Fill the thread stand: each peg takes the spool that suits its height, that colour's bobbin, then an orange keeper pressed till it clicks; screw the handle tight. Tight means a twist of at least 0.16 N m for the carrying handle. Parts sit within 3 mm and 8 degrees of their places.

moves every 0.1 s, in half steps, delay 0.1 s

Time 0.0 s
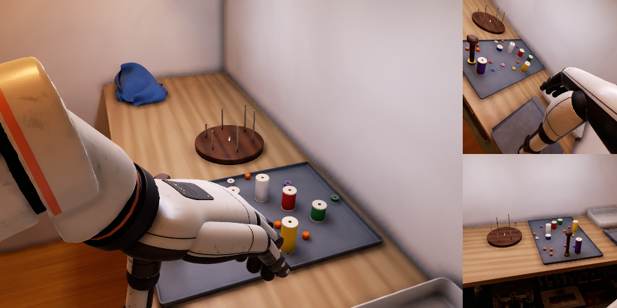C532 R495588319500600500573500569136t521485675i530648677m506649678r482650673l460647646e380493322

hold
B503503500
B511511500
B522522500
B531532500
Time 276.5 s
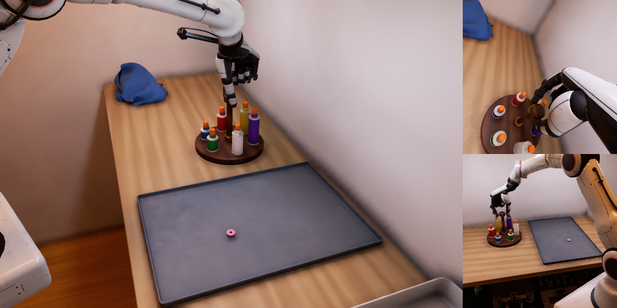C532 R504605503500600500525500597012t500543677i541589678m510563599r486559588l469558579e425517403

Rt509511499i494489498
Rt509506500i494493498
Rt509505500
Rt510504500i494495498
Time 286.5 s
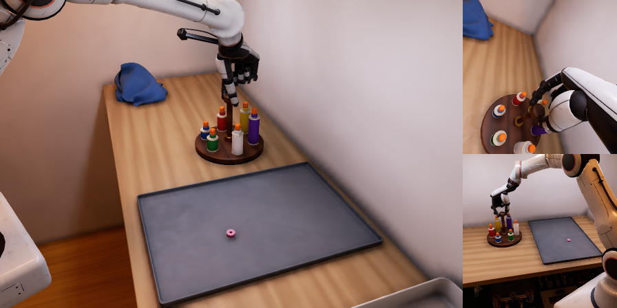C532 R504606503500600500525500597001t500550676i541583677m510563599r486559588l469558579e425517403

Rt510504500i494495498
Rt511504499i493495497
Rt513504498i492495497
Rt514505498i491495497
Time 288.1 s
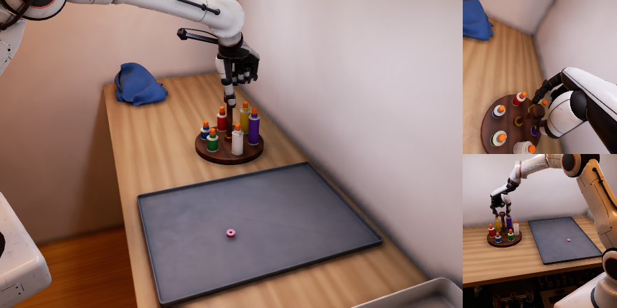C532 R504606503500600500525500597014t502541677i540591678m510563599r486559588l469558579e425517403

Rt507511499i495490498
Rt509510499i494490498
Rt509505500i495493498
Rt510504500i495494498
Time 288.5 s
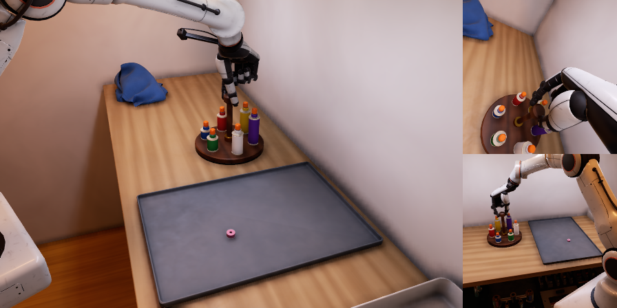C532 R504606503500600500525500597001t501550676i541583678m510563599r486559588l469558579e425517403

Rt511503499i493495497
Rt512504499i492496497
Rt513504498i491495497
Rt514506498i491494497
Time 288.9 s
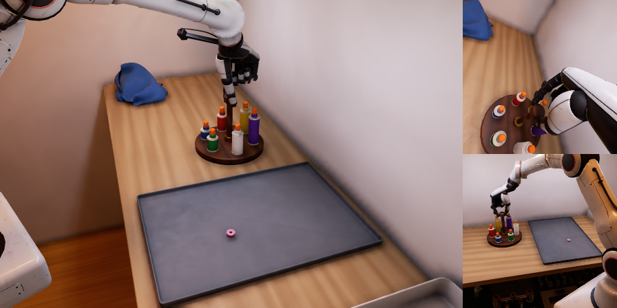C532 R504606503500600500525500597008t505546676i536587678m510563599r486559588l469558579e425517403

Rt514507497i491493497
Rt513509497i493492497
Ri496491498
Rt504498500i497502500
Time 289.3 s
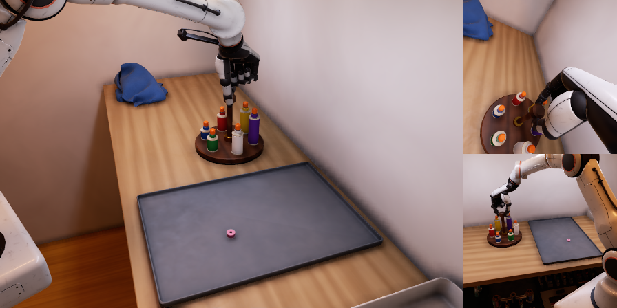C532 R504606503500600500525500597015t517541676i524592678m510563599r486559588l469558579e425517403

Rt502496500i499504500
Rt499496500i501504500
Rt492498500i508501500
Rt484503500i516497500
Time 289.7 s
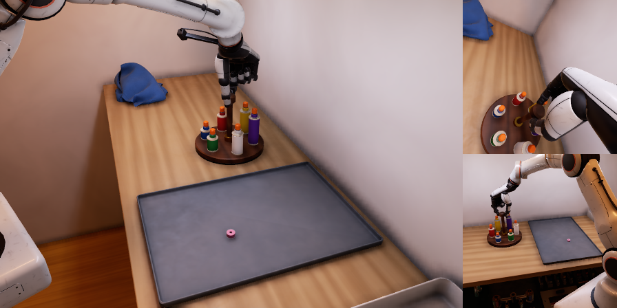C532 R504606503500600500525500597020t521537676i522595678m510563599r486559588l469558579e425517403

Rt480509500i519491500
Rt485511500i514490500
Rt495511500i505490499
Rt504511499i497490498
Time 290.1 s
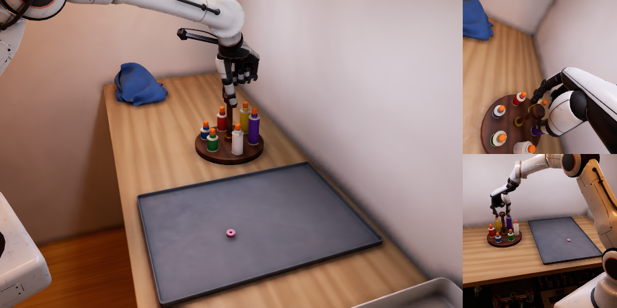C532 R504606503500600500525500597011t500544676i542588678m510563599r486559588l469558579e425517403

Rt508511499i493490497
Rt509506500i494493498
Rt509505500
Rt511504499i495495498
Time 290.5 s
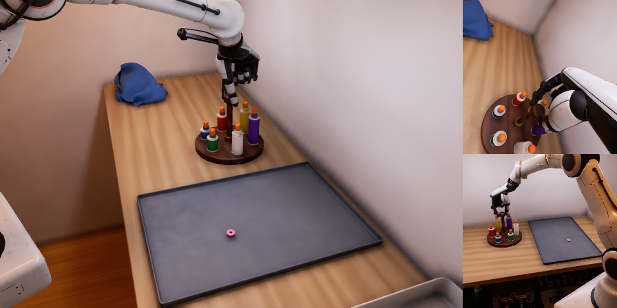C532 R504606503500600500525500597002t501550676i540583677m510563599r486559588l469558579e425517403

Rt512504499i493495498
Rt514504498i491496497
Rt514505498i490495497
Rt515507498i491494497
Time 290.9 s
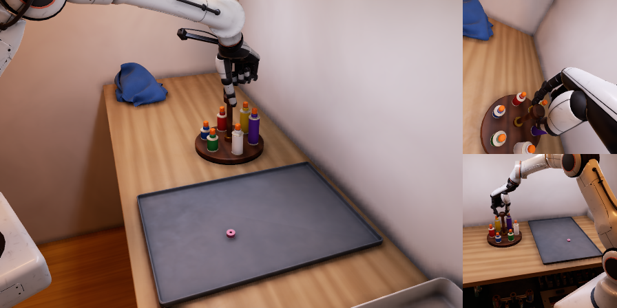C532 R504606503500600500525500597010t506544676i535588678m510563599r486559588l469558579e425517403

Rt513509498i492492498
Rt511510498i494491498
Rt505499500i496501500
Rt502496499i498503499
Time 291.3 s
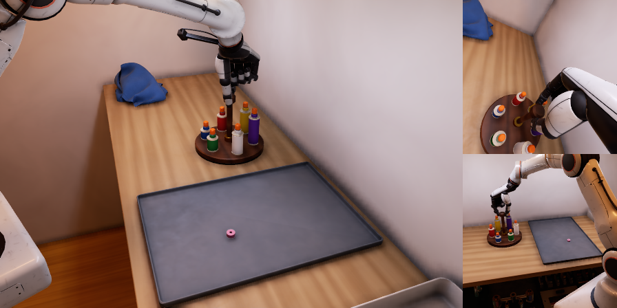C532 R504606503500600500525500597015t519541677i523592678m510563599r486559588l469558579e425517403

Rt500496499i500504499
Rt495497499i505503499
R499500497t487501500i513499500
Rt481507500i518493500
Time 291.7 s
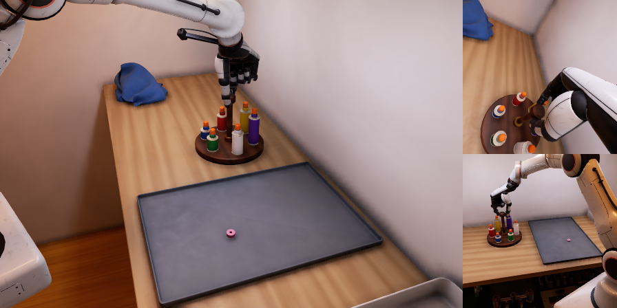C532 R504605503500600500525500597021t519537676i523596677m510563599r486559588l469558579e425517403

Rt482511500i517490500
Rt491511500i509490500
Rt501511500i500490499
Rt508511499i494489498
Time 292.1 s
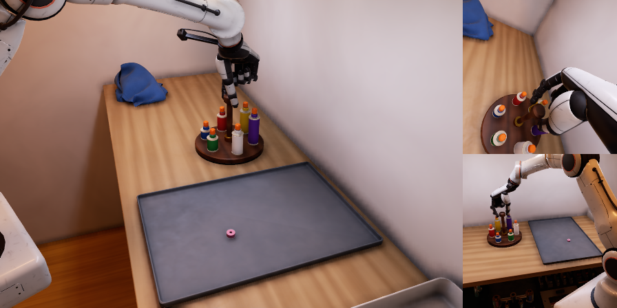C532 R504606503500600500525500597008t498546676i543587677m510563599r486559588l469558579e425517403

Rt510507500
Rt509505500i495494498
Rt510504500i495495498
Rt511504499i493495498
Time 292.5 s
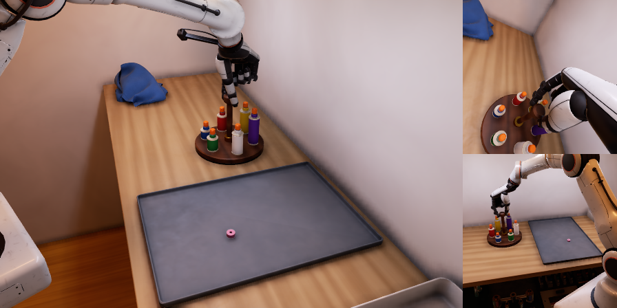C532 R504606503500600500525500597002t502549676i540583678m510563599r486559588l469558579e425517403

Rt512504498i491495497
Rt514504498i491495497
Rt515506498i491494497
R499496497t514508498i491493498
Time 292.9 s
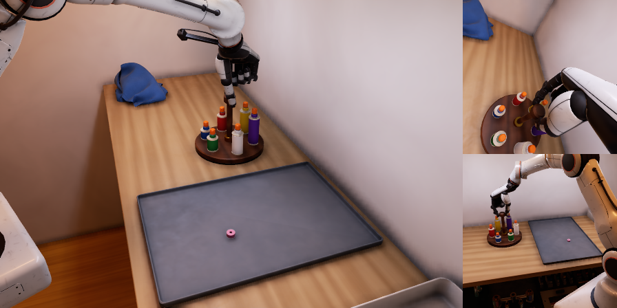C532 R504606503500600500525500597011t508543676i533589678m510563599r486559588l469558579e425517403

Rt513509497i493491497
Rt506500500i495500500
Rt503498500i498502500
Rt501496500i499504500
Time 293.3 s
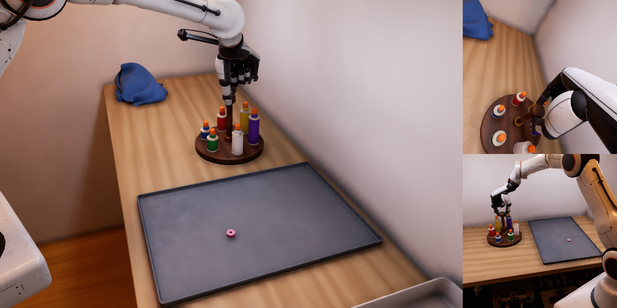C532 R504606503500600500525500597016t520540676i522592678m510563599r486559588l469558579e425517403

Rt498497499i502503499
Rt490499499i510500499
Rt483505500i517495500
Rt481510500i519491500
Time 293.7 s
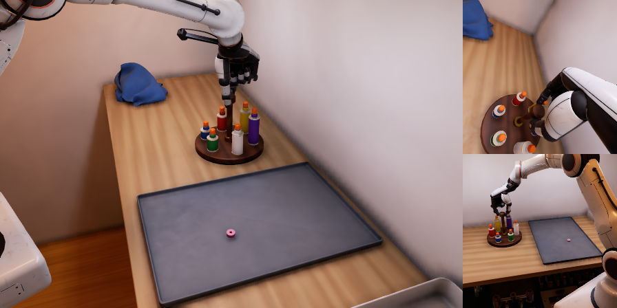C532 R504606503500600500525500597021t517537676i525596677m510563599r486559588l469558579e425517403

Rt487511500i512490500
Rt497510500i503491499
Rt505510499i495490498
Rt509510499i494490498
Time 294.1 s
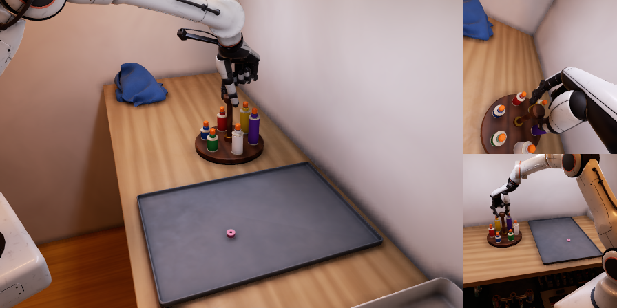C532 R504606503500600500525500597005t499547676i543585677m510563599r486559588l469558579e425517403

Rt509506500i495493499
Rt509505500i495494498
Rt511504500i494495498
Rt512504499i492496497
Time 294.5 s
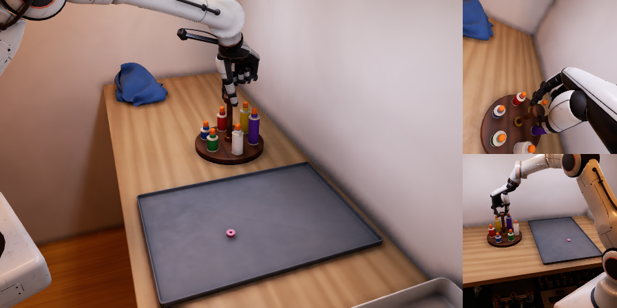C532 R504606503500600500525500597003t502549676i540584678m510563599r486559588l469558579e425517403

Rt513504498i491496497
Rt514505498i490495497
Rt514507497i491493497
Rt513509497i493492497
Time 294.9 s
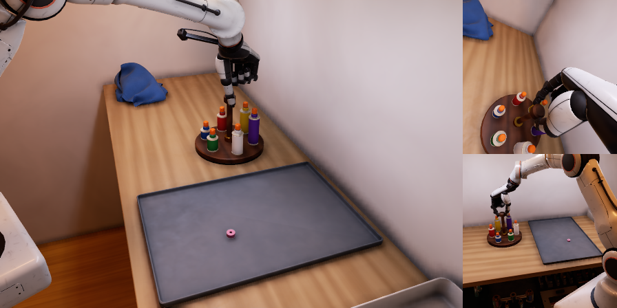C532 R504606503500600500525500597012t510542676i531590678m510563599r486559588l469558579e425517403

Rt511510497i496491497
Rt505499500i497501500
Rt503496500i499504500
Rt500496500i500504500
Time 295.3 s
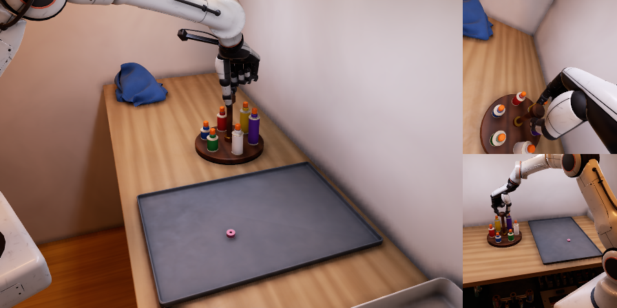C532 R504606503500600500525500597016t520540676i522592678m510563599r486559588l469558579e425517403

Rt493498500i506502500
Rt485503500i514498500
Rt480508500i519492500
Rt484510500i516490500
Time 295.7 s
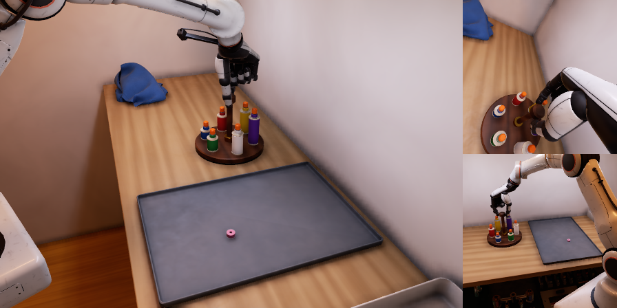C532 R504606503500600500525500597021t514537676i528595678m510563599r486559588l469558579e425517403

Rt493510499i507490499
Rt503511499i498490498
Rt508511499i494489498
Rt509507500i494493498
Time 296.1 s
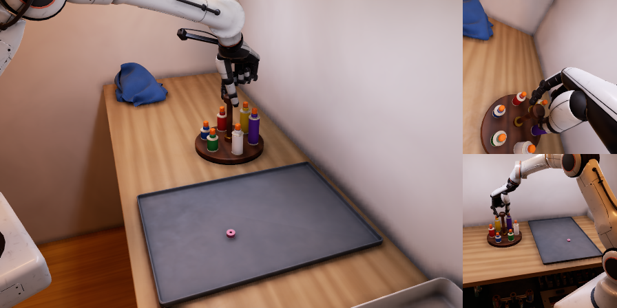C532 R504606503500600500525500597003t500549676i542584677m510563599r486559588l469558579e425517403

Rt509505500
R499500497t510504500i494495498
Rt511504499i493495498
Rt512504498i491496497
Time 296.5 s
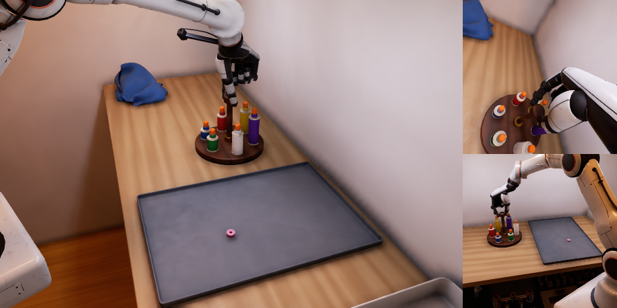C532 R504606503500600500525500597004t503548676i539584678m510563599r486559588l469558579e425517403

Rt514505498i491495497
Rt514506498i491494497
Rt513508498i492492498
Rt512509498i494491498
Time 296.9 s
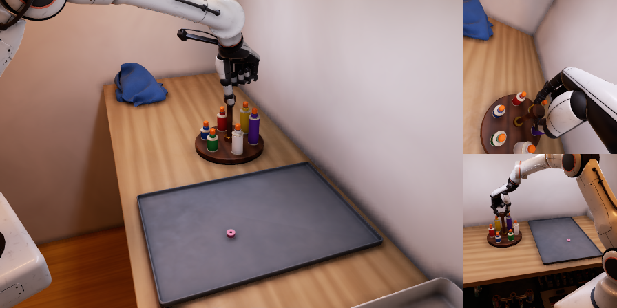C532 R504606503500600500525500597013t512542676i529591678m510563599r486559588l469558579e425517403

Rt506500500i496501500
Rt503497499i498503499
Rt501496499i499504499
Rt497497500i504503500
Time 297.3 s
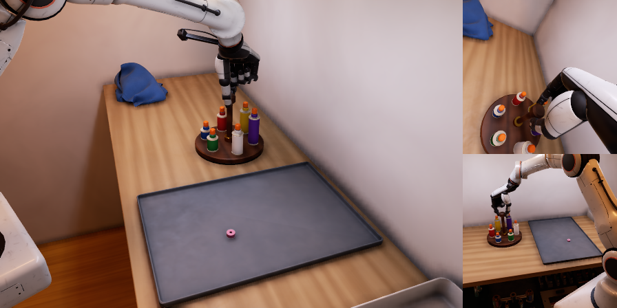C532 R504606503500600500525500597018t520539677i522594678m510563599r486559588l469558579e425517403

Rt488500500i511500500
Rt481506500i517494500
Rt481510500i518490500
Rt489511500i510490500
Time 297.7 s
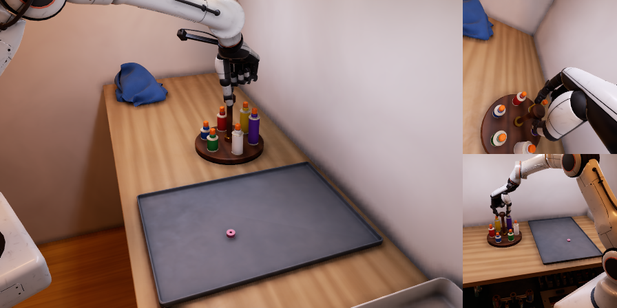C532 R504606503500600500525500597019t509538676i533594678m510563599r486559588l469558579e425517403

Rt499511499i501490499
Rt507511499i495490498
Rt509510499i494490498
Rt509505500i495493498
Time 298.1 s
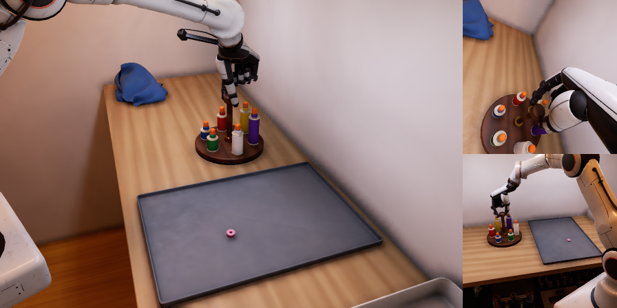C532 R504606503500600500525500597002t500550676i541583677m510563599r486559588l469558579e425517403

Rt510504500i495494498
Rt511504499i493495497
Rt513504499i492495497
Rt514504498i491495497
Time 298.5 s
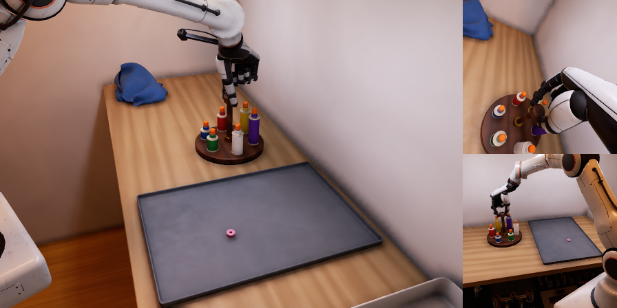C532 R504606503500600500525500597005t503547676i538585678m510563599r486559588l469558579e425517403

Rt515505498i491494497
Rt514507498i491493497
Rt513509498i493491498
Ri496491498
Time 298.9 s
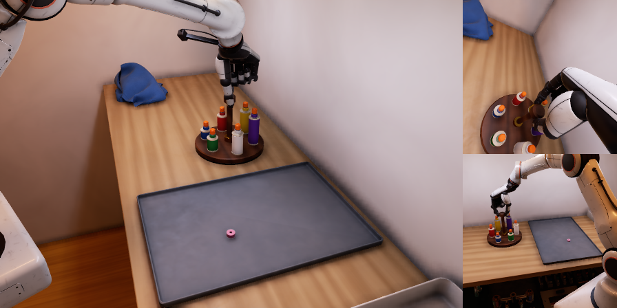C532 R504606503500600500525500597014t514541676i527591678m510563599r486559588l469558579e425517403

Rt504498500i498502500
Rt501495499i499504499
Rt499495499i501504499
Rt492498500i508501500
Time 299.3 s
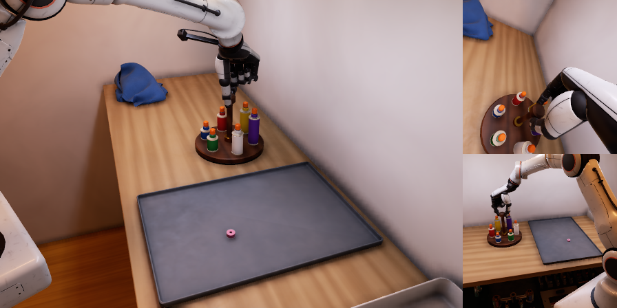C532 R504606503500600500525500597018t521539677i522594678m510563599r486559588l469558579e425517403

Rt484504500i516496500
Rt480510500i519491500
Rt485511500i513490500
Rt495510500i504491500
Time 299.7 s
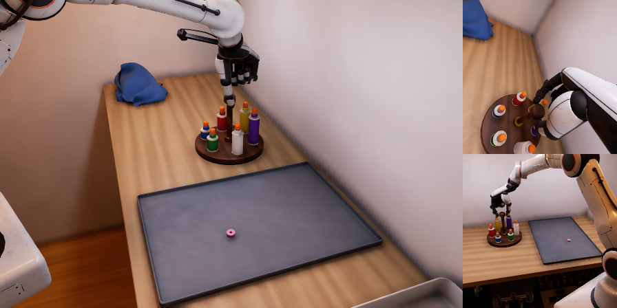C532 R504606503500600500525500597016t505540676i537592678m510563599r486559588l469558579e425517403

Rt504510500i497490499
Rt509511499i494489497
Rt509506500i495493498
Rt509505500i495494498
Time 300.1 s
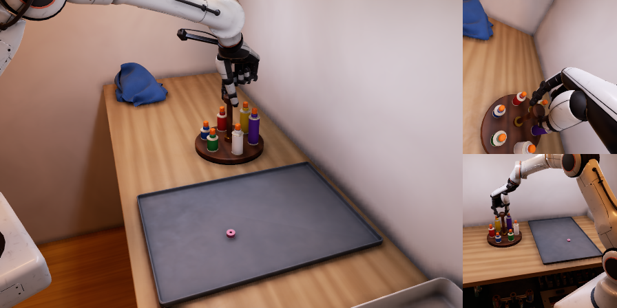C532 R504606503500600500525500597002t501550676i541583678m510563599r486559588l469558579e425517403

Rt510504499i494495497
Rt512504498i493495497
Rt513504498i491495497
Rt514505498i490495497
